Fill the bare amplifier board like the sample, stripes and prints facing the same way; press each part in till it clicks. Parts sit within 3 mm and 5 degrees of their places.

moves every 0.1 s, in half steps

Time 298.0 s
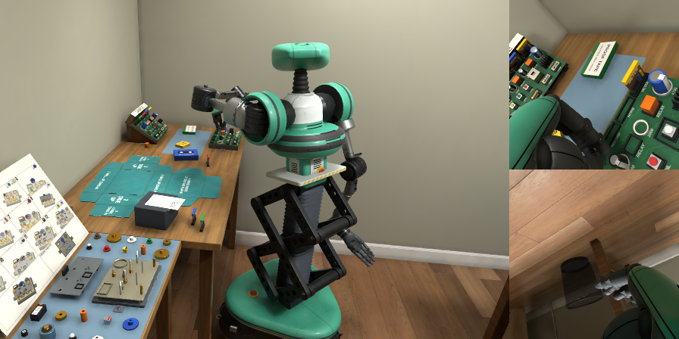C524 R651775636539501408560576526096t515488623i521606624m504606625r487607622l472604602e625672656 L474663741500600500584500445000t515457624i524451625m506450625r490457556l478458551e460604649

hold
hold
Lt501497500i499501500m501500500r500499499
L496500496r500500501l500500501
L477500480500496500500t500504500i500495500m500494500e486492483
L453500459499490501500t500515501i502485501m500484501r500502506l501501503e472490466
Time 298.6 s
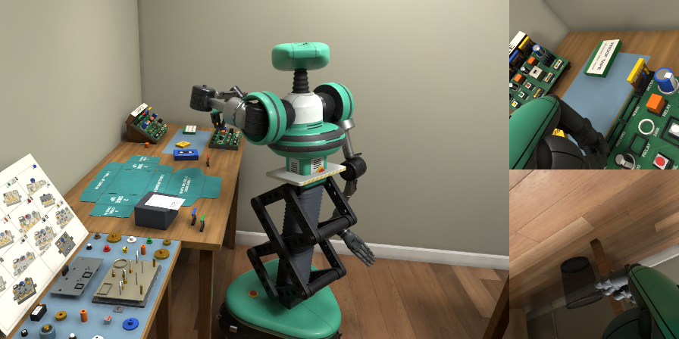C524 R651775636539501408560576526096t515488623i521606624m504606625r487607622l472604602e625672656 L471663739500600500584500447000t515459624i523448626m506446625r490458557l478459552e459603648

L426498432499482501500t500522500i502476501m501479500r500502508l501502506e456490442
L409500412499478501500t500519500i500481500m500483500l500501504e448494425
L400498402499476501500r500501504e448494411
L401500398499476501500i499497499r500500502l500500502e453498408
L404500398497476503500e462496408
